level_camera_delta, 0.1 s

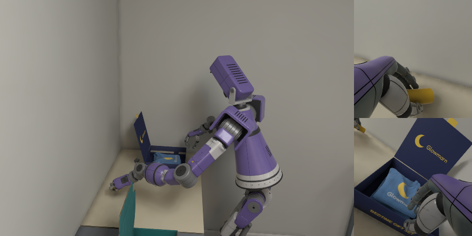R 132 863 1934, -13 99 0, -99 -13 9, 19, tips 15 30 124, 21 64 125, 4 64 125, -13 64 122. L -303 959 1539, -31 80 52, 86 0 51, 26, tips 15 -27 124, 24 -68 125, 7 -69 126, -10 -42 56. Base. Camera 1008, 1 32 95, 100 -4 0

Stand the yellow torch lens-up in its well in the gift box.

Rt500500500i500500500m500500500r500500500 L502499500498502499485t501491498i500504499m500504499r500500500 B500500500
